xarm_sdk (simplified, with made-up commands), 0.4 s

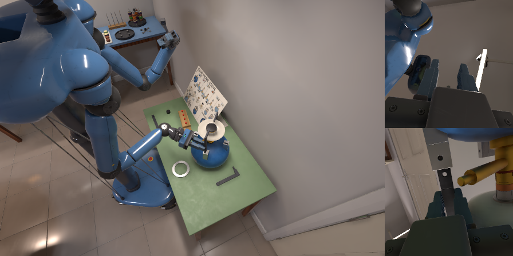R 408 -306 247, 68 -71 -19, 72 70 0, 19. L 385 69 639, -43 -79 44, 86 -22 45, 33. Base. Camera 196 -726 1046, 21 56 -80, 91 -40 -4
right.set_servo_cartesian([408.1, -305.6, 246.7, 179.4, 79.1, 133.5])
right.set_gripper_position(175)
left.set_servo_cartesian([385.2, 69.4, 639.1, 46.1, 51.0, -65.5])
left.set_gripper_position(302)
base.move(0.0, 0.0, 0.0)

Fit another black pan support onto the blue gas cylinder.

right.set_servo_cartesian([407.8, -305.7, 225.1, 179.0, 79.2, 133.1])
right.set_gripper_position(87)
left.set_servo_cartesian([384.8, 69.3, 639.2, 46.1, 51.0, -65.5])
